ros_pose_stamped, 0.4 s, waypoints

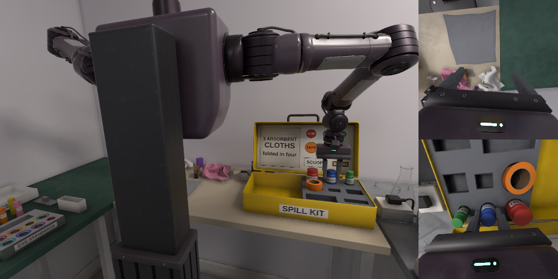R 391 -472 101, 0 0 -100, 8 100 0, 33. L 419 311 312, 0 0 -100, 26 97 0, 110. Base. Camera -508 -256 450, 94 27 -22, 27 -96 -5
right_pose: {position: {x: 0.3913, y: -0.4722, z: 0.1007}, orientation: {x: 0.040, y: 0.999, z: -0.001, w: 0.000}}
right_gripper: {position: 0.0326}
left_pose: {position: {x: 0.4190, y: 0.3106, z: 0.3116}, orientation: {x: -0.129, y: -0.992, z: -0.001, w: 0.000}}
left_gripper: {position: 0.1100}
base: {forward: 0.0000, left: 0.0000, turn_left: 0.000}

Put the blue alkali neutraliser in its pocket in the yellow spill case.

right_pose: {position: {x: 0.3910, y: -0.4720, z: 0.1009}, orientation: {x: 0.040, y: 0.999, z: -0.002, w: 0.000}}
right_gripper: {position: 0.0456}
left_pose: {position: {x: 0.4188, y: 0.3108, z: 0.3117}, orientation: {x: -0.129, y: -0.992, z: 0.000, w: 0.000}}
base: {forward: -0.0001, left: -0.0001, turn_left: 0.000}
